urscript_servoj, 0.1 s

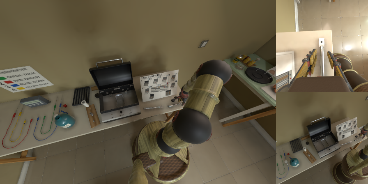R joints 51 8 58 91 -38 17 79, 310 -419 45, -3 -24 -97, -100 7 2, 42. Torso joints 335. Base. Camera 41 165 953, 51 -16 -85, -31 -95 0
servoj([0.8869, 0.1397, 1.0160, 1.5833, -0.6639, 0.2900, 1.3846])
rq_move(174)
set_torso([0.335])
set_base([0.000, 0.000, 0.0000])

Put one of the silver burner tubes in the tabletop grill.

servoj([0.8821, 0.1491, 1.0694, 1.5352, -0.7089, 0.2809, 1.4435])
